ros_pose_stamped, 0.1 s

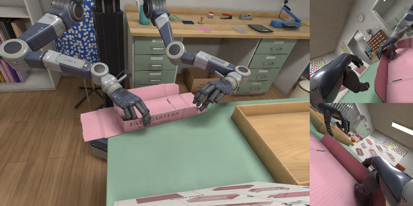R 602 -60 833, 52 22 -83, 76 33 56, 49, tips 14 18 124, 24 82 125, 6 83 125, -10 40 66, -22 39 60. L 652 155 892, 21 -71 -67, -20 64 -75, 57, tips 15 -11 124, 24 -83 125, 7 -83 125, -10 -40 66, -22 -39 59. Base. Camera 1032 -237 1310, -68 36 -64, 41 91 8
right_pose: {position: {x: 0.6020, y: -0.0599, z: 0.8330}, orientation: {x: 0.527, y: 0.797, z: 0.244, w: 0.164}}
right_gripper: {position: 0.0493}
right_thumb: {thumb_x: 0.0138, thumb_y: 0.0184, thumb_z: 0.1243}
right_index: {index_x: 0.0236, index_y: 0.0824, index_z: 0.1254}
right_middle: {middle_x: 0.0062, middle_y: 0.0830, middle_z: 0.1252}
right_ring: {ring_x: -0.0101, ring_y: 0.0400, ring_z: 0.0658}
right_little: {little_x: -0.0216, little_y: 0.0388, little_z: 0.0598}
left_pose: {position: {x: 0.6523, y: 0.1554, z: 0.8921}, orientation: {x: -0.136, y: 0.903, z: -0.404, w: 0.058}}
left_gripper: {position: 0.0572}
left_thumb: {thumb_x: 0.0151, thumb_y: -0.0106, thumb_z: 0.1242}
left_index: {index_x: 0.0236, index_y: -0.0826, index_z: 0.1253}
left_middle: {middle_x: 0.0067, middle_y: -0.0830, middle_z: 0.1253}
left_ring: {ring_x: -0.0099, ring_y: -0.0402, ring_z: 0.0660}
left_little: {little_x: -0.0217, little_y: -0.0387, little_z: 0.0592}
base: {forward: 0.0000, left: 0.0000, turn_left: 0.000}

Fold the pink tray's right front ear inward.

right_pose: {position: {x: 0.6039, y: -0.0583, z: 0.8167}, orientation: {x: 0.527, y: 0.798, z: 0.244, w: 0.162}}
right_gripper: {position: 0.0717}
right_thumb: {thumb_x: 0.0189, thumb_y: -0.0077, thumb_z: 0.1234}
right_index: {index_x: 0.0245, index_y: 0.0762, index_z: 0.1259}
right_middle: {middle_x: 0.0060, middle_y: 0.0830, middle_z: 0.1248}
right_ring: {ring_x: -0.0102, ring_y: 0.0401, ring_z: 0.0668}
right_little: {little_x: -0.0211, little_y: 0.0396, little_z: 0.0599}
left_pose: {position: {x: 0.6538, y: 0.1546, z: 0.8906}, orientation: {x: -0.137, y: 0.903, z: -0.403, w: 0.058}}
left_thumb: {thumb_x: 0.0151, thumb_y: -0.0103, thumb_z: 0.1242}
left_index: {index_x: 0.0236, index_y: -0.0828, index_z: 0.1253}
left_middle: {middle_x: 0.0058, middle_y: -0.0823, middle_z: 0.1254}
left_ring: {ring_x: -0.0102, ring_y: -0.0403, ring_z: 0.0667}
left_little: {little_x: -0.0214, little_y: -0.0387, little_z: 0.0592}
